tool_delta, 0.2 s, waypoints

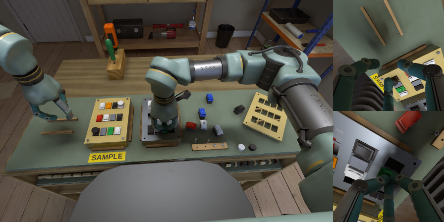R -7 494 314, 0 100 1, 5 1 -100, 0, tips 0 -7 147, 6 5 147, -6 4 147. L -351 428 324, 0 100 0, -6 0 100, 37, tips 0 27 146, 23 -14 147, -23 -14 147. Base. Head -4 52. Camera 577, 0 79 61, 100 0 0

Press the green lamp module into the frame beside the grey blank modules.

R501499513500500500501t500509496i487491492m512493492 L500501500500500500499t500500500i499500500m500500500 B500500500
